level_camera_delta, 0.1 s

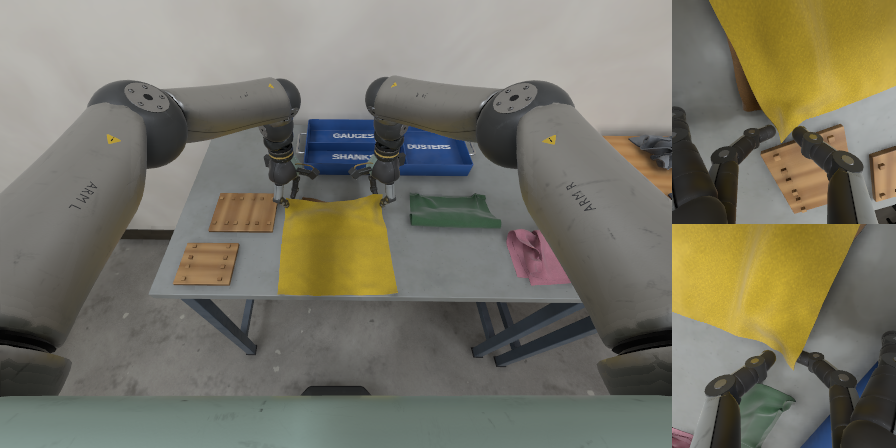R 123 616 528, 1 100 -8, -44 7 90, 18, tips 0 -19 145, 23 102 129, 0 17 147, -23 103 129. L -132 620 529, 0 100 -7, -42 -7 -90, 18, tips 0 19 145, 23 -103 129, 0 -17 146, -23 -102 129. Base. Head 0 54. Camera 670, 0 82 58, 100 0 0

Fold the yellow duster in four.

R504486498502495500504t500497500i500500500m500503500r500499500 L496486498501505500504t500503500i500500500m500497500r500500500 B500500500 E499500
